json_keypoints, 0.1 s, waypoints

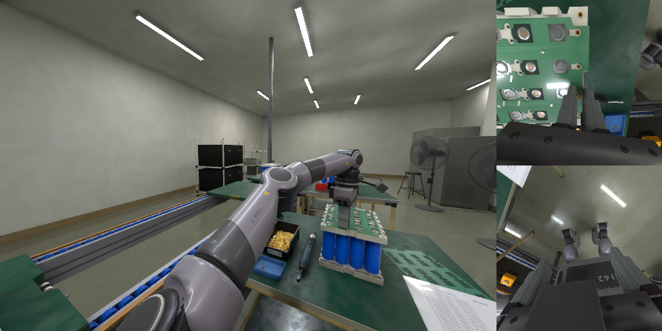R 341 20 359, 0 0 -100, 0 -100 0, 94. L 536 488 165, -1 0 -100, -86 -51 1, 12. Camera 86 88 408, 30 95 -11, 95 -30 0
{"right": {"points": [340.4, 20.0, 478.9, 340.4, 77.2, 359.0, 340.6, -36.8, 358.8]}, "left": {"points": [537.6, 488.4, 284.5, 522.6, 479.8, 164.7, 550.2, 496.4, 164.4]}}

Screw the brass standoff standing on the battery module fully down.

{"right": {"points": [340.4, 19.9, 478.9, 340.5, 77.1, 359.0, 340.6, -36.9, 358.8]}, "left": {"points": [537.3, 488.2, 284.6, 530.9, 473.3, 164.6, 542.2, 503.5, 164.6]}}
